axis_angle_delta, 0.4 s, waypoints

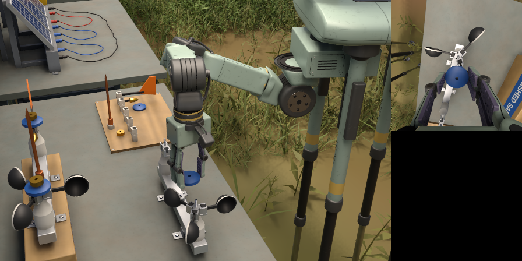R 556 398 194, 0 0 -100, 88 48 0, 48. Base. Camera 587 1330 859, -4 -86 -51, -100 5 -1

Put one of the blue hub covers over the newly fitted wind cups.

position: -0.1 1.1 -1.3; rotation: 0.65 -0.75 0.04 0.4; gripper: 4.0
base: 0.0 0.0 0.0
